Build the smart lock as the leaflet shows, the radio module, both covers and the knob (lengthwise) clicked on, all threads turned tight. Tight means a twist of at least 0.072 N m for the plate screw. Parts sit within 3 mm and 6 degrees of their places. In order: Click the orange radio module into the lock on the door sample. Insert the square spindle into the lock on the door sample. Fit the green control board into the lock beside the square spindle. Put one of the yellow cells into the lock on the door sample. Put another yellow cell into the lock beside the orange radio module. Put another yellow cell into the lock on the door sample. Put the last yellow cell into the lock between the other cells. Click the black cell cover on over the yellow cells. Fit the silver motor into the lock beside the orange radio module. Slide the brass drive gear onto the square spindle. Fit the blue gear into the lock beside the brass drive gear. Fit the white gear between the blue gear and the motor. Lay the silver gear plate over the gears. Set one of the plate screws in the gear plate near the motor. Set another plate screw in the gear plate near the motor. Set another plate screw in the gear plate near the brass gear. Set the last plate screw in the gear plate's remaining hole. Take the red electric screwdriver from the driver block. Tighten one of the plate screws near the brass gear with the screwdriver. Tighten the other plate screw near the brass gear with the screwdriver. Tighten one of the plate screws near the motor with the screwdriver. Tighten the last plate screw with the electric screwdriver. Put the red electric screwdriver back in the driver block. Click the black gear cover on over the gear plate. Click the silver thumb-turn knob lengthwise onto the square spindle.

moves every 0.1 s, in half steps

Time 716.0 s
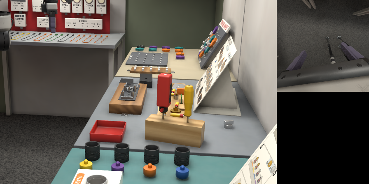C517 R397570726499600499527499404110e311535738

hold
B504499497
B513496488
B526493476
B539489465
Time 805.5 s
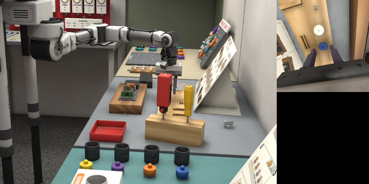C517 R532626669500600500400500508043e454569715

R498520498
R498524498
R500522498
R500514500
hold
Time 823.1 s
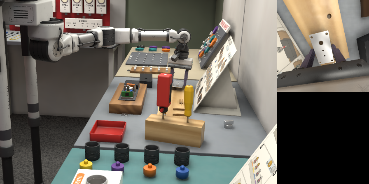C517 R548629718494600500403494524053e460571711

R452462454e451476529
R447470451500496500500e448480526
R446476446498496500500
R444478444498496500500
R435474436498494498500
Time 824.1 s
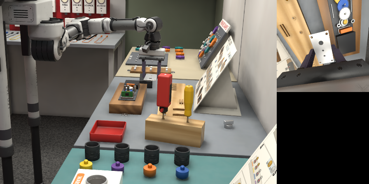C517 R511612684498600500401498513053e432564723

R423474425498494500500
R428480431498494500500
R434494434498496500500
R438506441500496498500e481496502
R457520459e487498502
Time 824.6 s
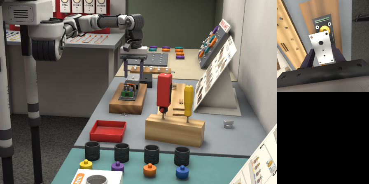C517 R494609667500600500400500509053e424561724

R480526478498498500500
R493518493
R498506498
hold
hold
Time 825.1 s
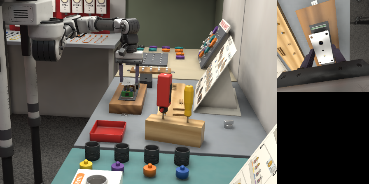C517 R490613663500600500400500508053e423562724

R500506500
R500510498500502500500
R498510498
R498508500
R500506500
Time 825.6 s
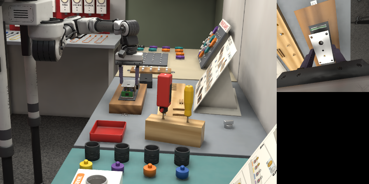C517 R489615663500600500400500509053e423563724

R500502500
hold
hold
R500508500
R500516500
R500520500
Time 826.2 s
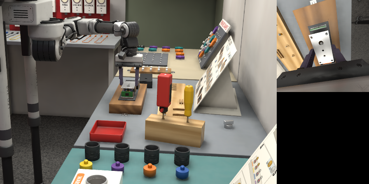C517 R489617663500600500400500509053e423564724

R500520502
R498516502
R500508500
R500504500
hold
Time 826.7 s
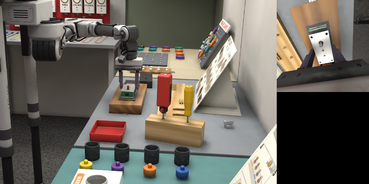C517 R489620663500600500400500509053e423566725

hold
R500502500500500500510
R500502500500500500508
hold
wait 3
R500492500
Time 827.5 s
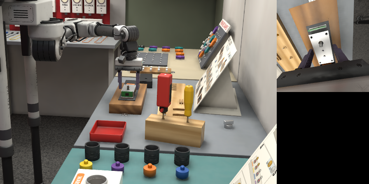C517 R489620663500600500400500509061e423566725

R500478498
R511458494500500500495e515472495
R527442485e537460489
R553450470500500500490e567464483
R580482455e597480473
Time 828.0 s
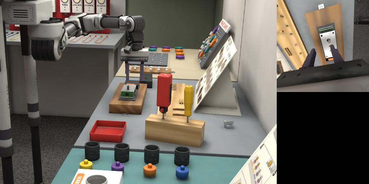C517 R497609658500600500400500509046e431559722

R594512449500498500491
R591528451
R583534453500500498492
R576538458e577514462
R569544463500500498495e567512462
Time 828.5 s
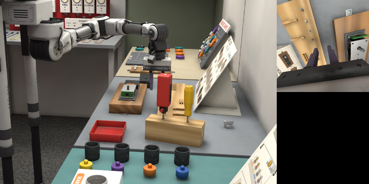C517 R520617646500600500400500508024e456561713

R562550467
R547548477
R527542487
R511528496
R502512498
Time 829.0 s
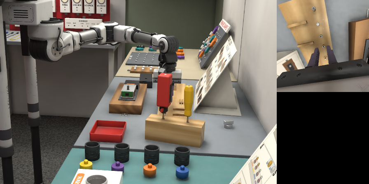C517 R528627642500600500400500508024e466566707

R500504500500500500500
hold
R500500500
R498504500
R496512499
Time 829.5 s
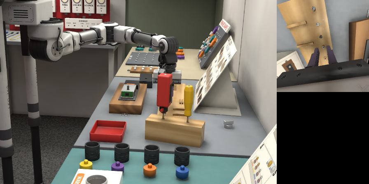C517 R528627642500600500400500508024e466567707

R496520499
R498520500
R500516500
hold
hold
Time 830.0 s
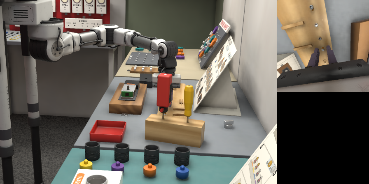C517 R528631641500600500400500508024e466569707

R500500500500500500497
hold
hold
R500500500500500500497
hold
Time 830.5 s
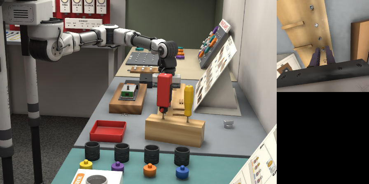C517 R528631641500600500400500508018e466569707

R500500500500500500497
hold
R500500500500500500497
hold
R500500500500500500497
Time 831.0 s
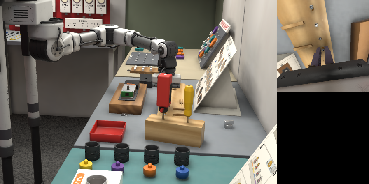C517 R528631641500600500400500508009e466569707

hold
R500500500500500500497
hold
hold
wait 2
R500482502
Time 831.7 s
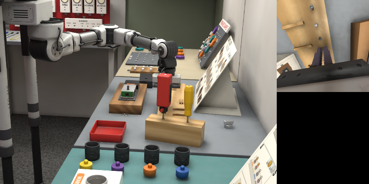C517 R528631641500600500400500508008e466569707

R495464505e491476506
R477452522e472472519
R461452541e451474531
R449460553e438480536
R443468558e427484540
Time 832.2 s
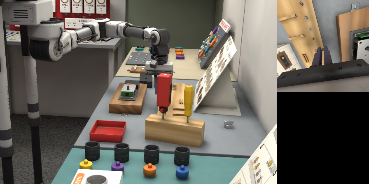C517 R519620651500600500400500508008e457563713

R441474560e421490539
R439478561e418490534
R441480560
R445482558
R446486556
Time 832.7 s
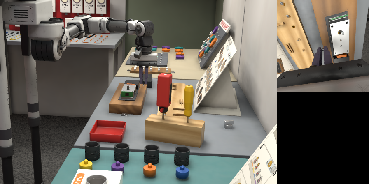C517 R504614666501600500400501508008e435561722

R446492554
R457504542
R472514529
R487512514e484500501
hold
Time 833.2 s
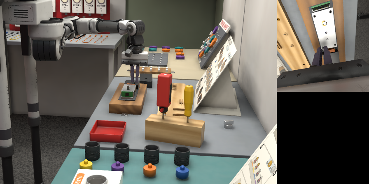C517 R496615674500600500400500508008e421563725

R500500500
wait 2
R502504500500500502500
R502508500
R502510500498500502500
R500508500
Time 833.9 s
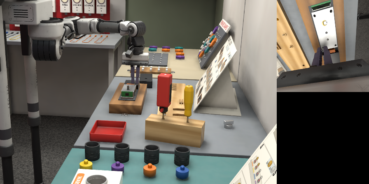C517 R496617675499600499400499508008e421564725

hold
hold
hold
R500506502
R500508502
R500506500
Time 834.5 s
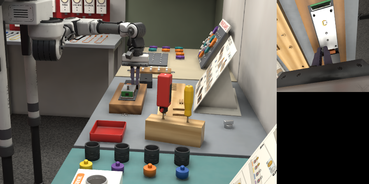C517 R496618675499600499400499508008e421565725

hold
hold
R502502500502500500507
hold
hold
hold
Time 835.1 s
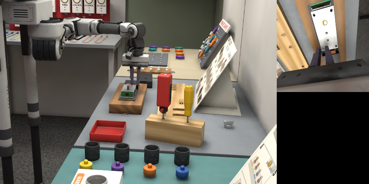C517 R496618675499600500400499508015e421565725

hold
R498500500
R500492498
R503478496
R514472482
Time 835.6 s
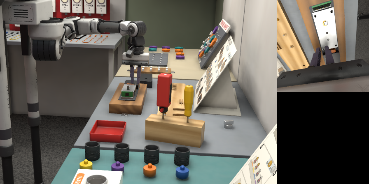C517 R496616674499600500400499508015e422564725

R530480461
R544492444500500500503e570484486
R547502436e577486481
R547508436500500498504e578494477
R550514435e579498473
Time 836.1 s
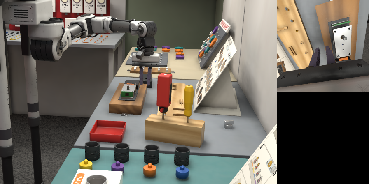C517 R508615659499600500400499508019e439560720

R550518433
R550518433
R550518435
R547518438
R545522440500500498504e563504460
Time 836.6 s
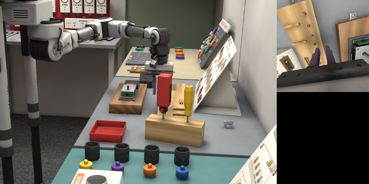C517 R521620642499600500400499508019e460562711

R542528443
R536530454
R524530470
R511524484
hold
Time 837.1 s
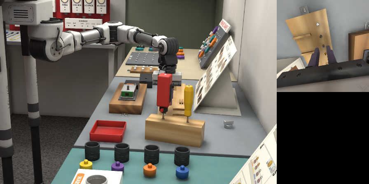C517 R527627633500600501400499508023e471565703

hold
hold
R500500500
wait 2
R498508500
R498516500
R498522500
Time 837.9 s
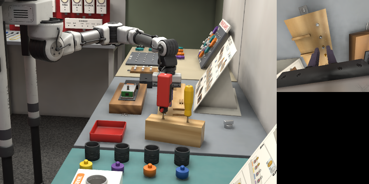C517 R527629633500600500400500508023e471567703

R498520500
hold
hold
R500500500500500500497
hold
hold
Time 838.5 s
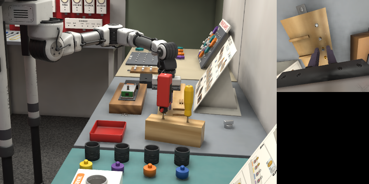C517 R527631632500600500400500508023e471568703

hold
R500500500500500500497
hold
R500500500500500500497
hold
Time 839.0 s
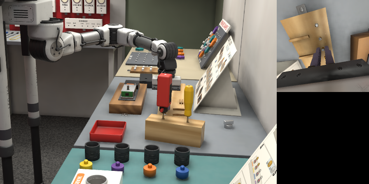C517 R527631632500600500400500508014e471568703

R500500500500500500497
hold
R500500500500500500497
hold
hold
hold
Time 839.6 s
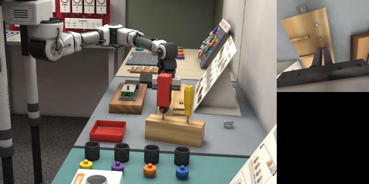C517 R527631632500600500400500508008e471568703

R498482502500500500497
R495466507500500500507e491474506
R479456522
R462456539500500500507
R449462553
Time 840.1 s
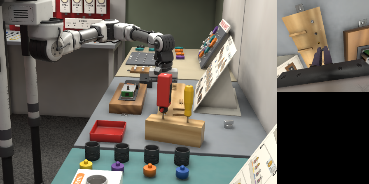C517 R523623637500600501400500508008e465563707

R443470558
R441476560
R438478563500500502500e416488542
R431476572e402486542
R425476577
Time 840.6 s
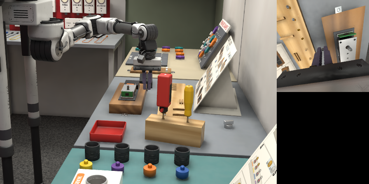C517 R506616654500600500400500508008e443560719

R428478573
R436484567
R440490564
R443498560e408504510
R456510546
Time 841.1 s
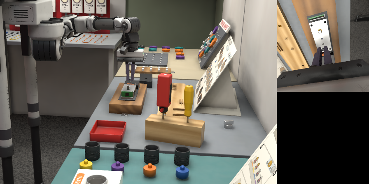C517 R491612670500600500400500508008e416562725

R472520529
R487516512
hold
hold
R500506502
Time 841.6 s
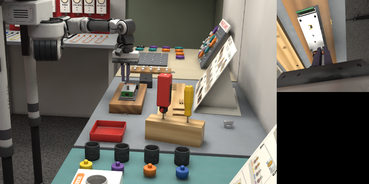C517 R485615675500600500400500508008e410564725

R500510502500500502500
R500510502
R500508500
R500506500
hold
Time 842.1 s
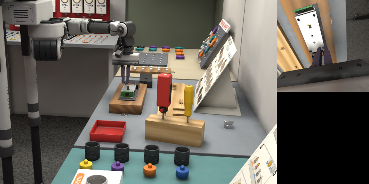C517 R485617676499600500400499508008e410565725

hold
hold
R500504500
R500508500
hold
R500502500
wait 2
R500502500500500500510
R500502500500500500507
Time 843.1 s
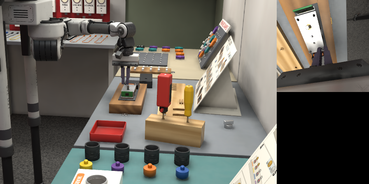C517 R485618676499600500400499508008e410565725

hold
hold
hold
hold
R502492498
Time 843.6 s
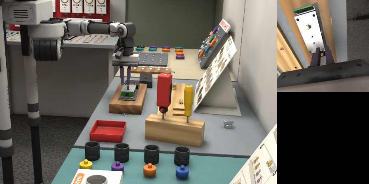C517 R485618675499600500400499508015e410565725

R505476495
R516468479
R535474456e562470494
R551484437500500500503e590474489
R557496430e597482485
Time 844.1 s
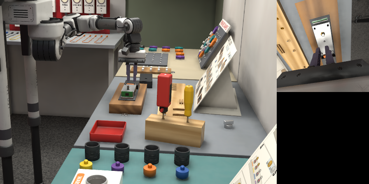C517 R494612665499600500400499508015e423560724

R558506426
R562510423
R568512414500500498505
R574514407
R574516407e609498444
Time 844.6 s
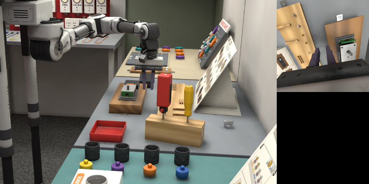C517 R509615646499600501400499508020e452559715

R571518412e597502442
R565526421e585510442
R558538426e572516445
R546544444498500498503
R527542469
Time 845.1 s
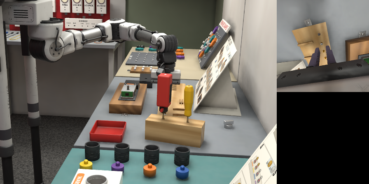C517 R526624624499600500400499508020e474562699

R511530488
R502514498
hold
hold
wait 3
R498508500
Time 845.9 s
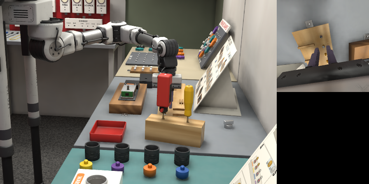C517 R527627624500600500400500508023e476565698

R496518499
R496522499
R498518498
R500512500
hold
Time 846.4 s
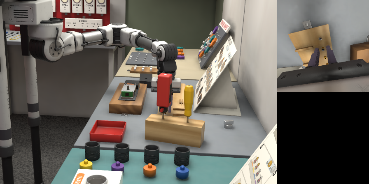C517 R526631624500600500400500508023e476567698

hold
R500500500500500500497
hold
hold
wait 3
R500500500500500500497
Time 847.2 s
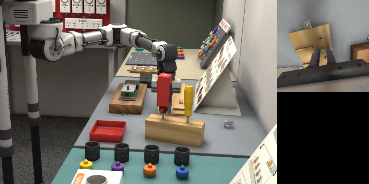C517 R526631624500600500400500508017e476567699

hold
R500500500500500500497
hold
R500500500500500500497
hold
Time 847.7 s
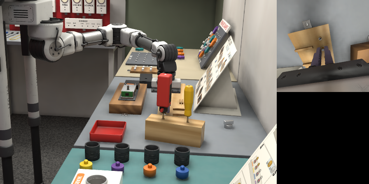C517 R526631624500600500400500508011e476567699

R500500500500500500497
hold
R500500500500500500497
hold
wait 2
R500482500
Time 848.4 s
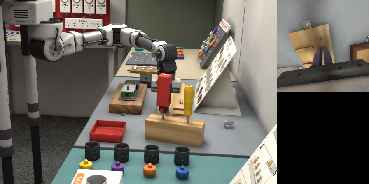C517 R526631624500600500400500508008e476567699

R495462503e496474501
R472448517e476466520
R449444533e456464534
R432452545
R424462552
